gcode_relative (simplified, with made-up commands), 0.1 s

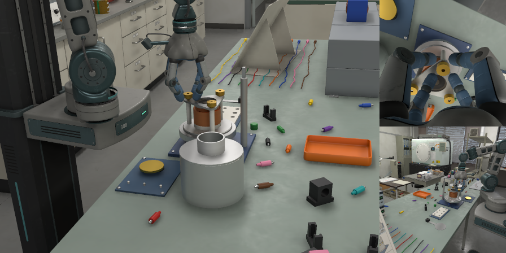R 367 8 150, 0 -1 -100, 29 96 -1, 37, tips 0 -28 157, 28 0 157, 0 28 157, -28 0 157. Base. Camera 904 -1099 567, -40 83 -39, 91 42 -4

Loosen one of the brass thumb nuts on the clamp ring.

G91 G1 X-0.1 Y0.6 Z0.5 A0.0 B0.0 C-12.3 S37.7
